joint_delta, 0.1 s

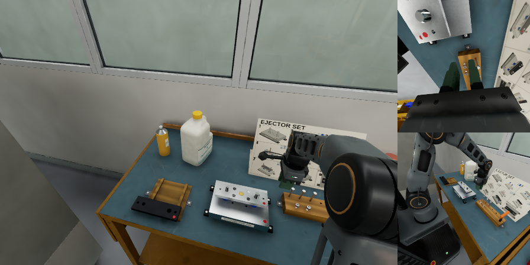R joints 8 18 105 0 57 87, 487 -62 153, 0 0 -100, 100 -9 0, 22. Torso joints 424. Base. Camera 26 182 687, 79 14 -59, 17 -99 0

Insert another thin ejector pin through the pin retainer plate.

R562536461497502440500 B500500500
